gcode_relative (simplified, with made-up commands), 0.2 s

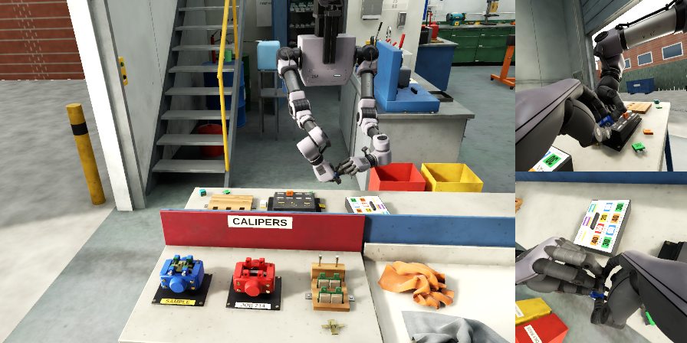R 587 -34 108, -62 57 -54, 75 22 -63, 14, tips 15 26 108, 22 64 110, 5 45 63, -12 43 55, -28 39 51. L 593 -25 126, -3 -78 -63, -61 51 -61, 20, tips 14 -29 124, 22 -64 125, 5 -64 125, -11 -40 66, -27 -38 59. Base. Camera 2066 -403 884, -89 0 -45, 2 100 -3

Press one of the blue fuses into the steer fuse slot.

T1 G91 G1 X0.0 Y0.0 Z0.0 A0.0 B0.0 C0.0 S0.0
T2 G91 G1 X-0.6 Y-1.1 Z-1.4 A0.0 B0.0 C0.0 S11.6
T2 M100 (thumb) 0.9 -5.1 0.4
T2 M100 (index) -0.1 4.9 0.0
T2 M100 (middle) 0.0 3.6 0.0
